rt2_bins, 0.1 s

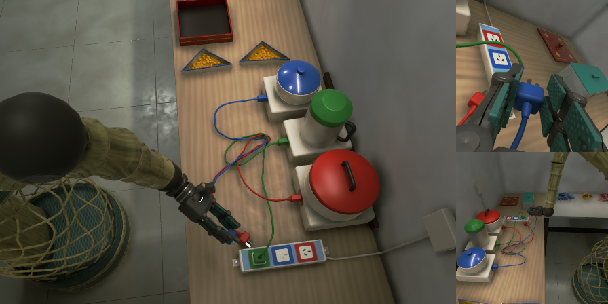R 729 -421 169, 51 -76 -40, -68 -65 35, 32. Camera 661 -609 1092, 14 41 -90, 95 -32 1

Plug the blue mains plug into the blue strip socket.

0 137 118 134 127 142 143 255
